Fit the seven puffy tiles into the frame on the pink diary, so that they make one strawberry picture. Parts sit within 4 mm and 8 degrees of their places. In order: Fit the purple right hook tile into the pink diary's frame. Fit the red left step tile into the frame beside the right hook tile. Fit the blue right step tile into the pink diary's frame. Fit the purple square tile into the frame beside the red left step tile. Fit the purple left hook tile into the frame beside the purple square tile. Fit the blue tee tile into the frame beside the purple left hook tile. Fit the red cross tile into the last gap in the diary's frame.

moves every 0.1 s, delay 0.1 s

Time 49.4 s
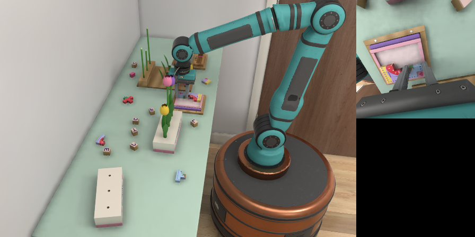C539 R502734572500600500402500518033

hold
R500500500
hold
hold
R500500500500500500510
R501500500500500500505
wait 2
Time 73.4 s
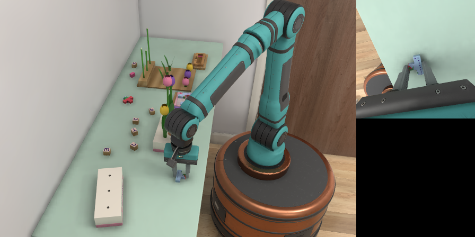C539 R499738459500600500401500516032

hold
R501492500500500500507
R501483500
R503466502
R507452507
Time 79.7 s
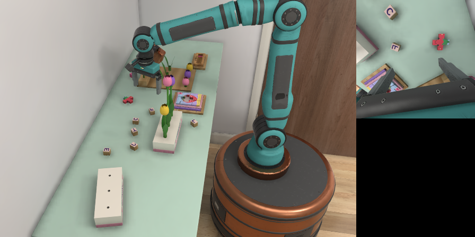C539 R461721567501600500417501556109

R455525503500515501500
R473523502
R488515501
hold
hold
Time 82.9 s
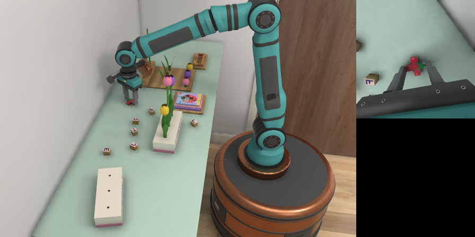C539 R446738569500600500428500569049

R506470500500499500500
R513463500500497500500
R529466500500492500500
R546475501500487500500
R565486501500482500500
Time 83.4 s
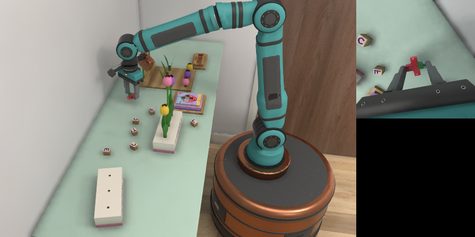C539 R449728568500600500426500567049

R578493501500480500500
R585497500500478500500
R589499500500478500500
R589499500500477500500
R587500501500478499500
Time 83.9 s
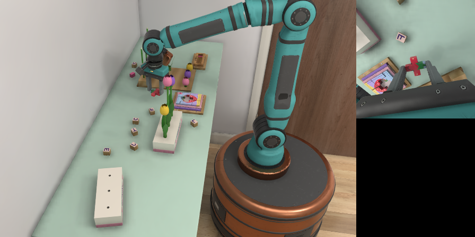C539 R477725568500600500411500546049

R577501501500479499500
R564504500500482499500
R544508500500487500500
R527511500
R513509500
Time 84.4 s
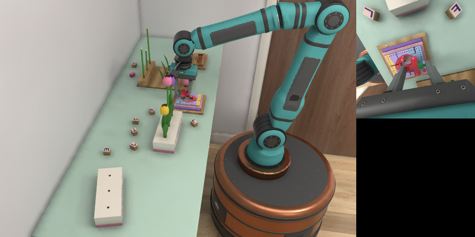C539 R505726568500600500402500521049

hold
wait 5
R501499499
hold
R500500499
hold
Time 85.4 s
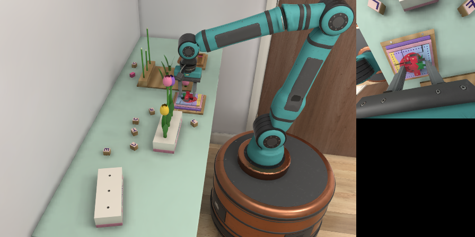C539 R508729567500600500402500518049

hold
R501502500500499500500
R501504500
R501507500
R501509499
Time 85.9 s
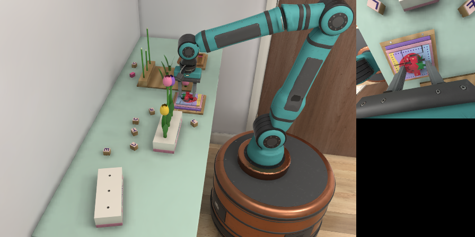C539 R508729567500600500402500518049

R501508499
R501507499
hold
hold
hold
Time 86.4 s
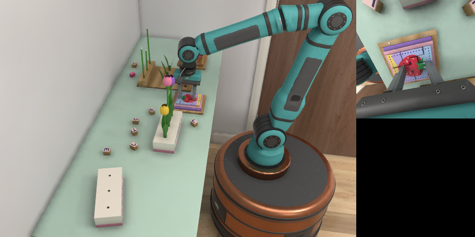C539 R508733567500600500402500517049

hold
R501499500500500500510
R501499500500500500505
hold
hold
hold
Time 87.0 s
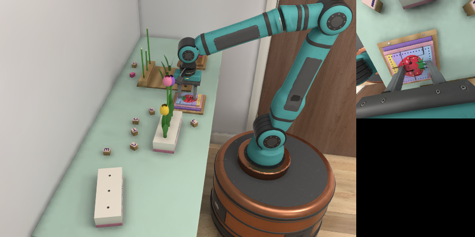C539 R508733567500600500402500517054

hold
R500491500
R501481500500500500540
R501463500500500500540
R501448500500500500540
R501436500500500500519
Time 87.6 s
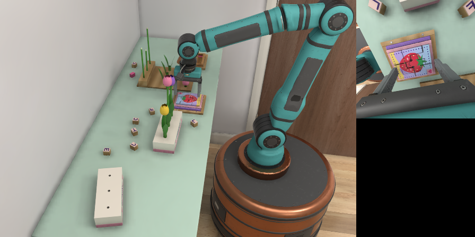C539 R508727567500600500402500517102

R501433500
R501442500
R501456500
R501473499
hold
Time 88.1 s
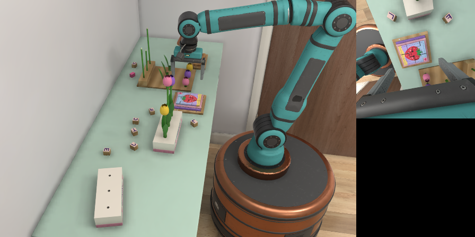C539 R508705567500600500402500517110

hold
R501498500
hold
hold
hold
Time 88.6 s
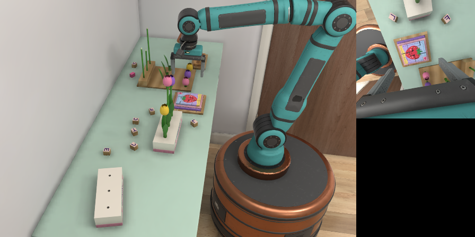C539 R508703567500600500402500517110

hold
hold
hold
hold
hold
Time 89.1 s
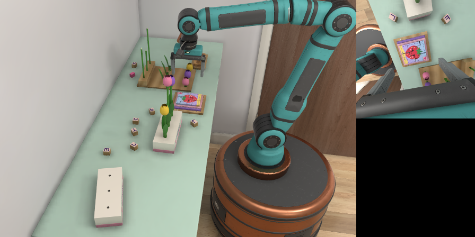C539 R508703567500600500402500517110

done
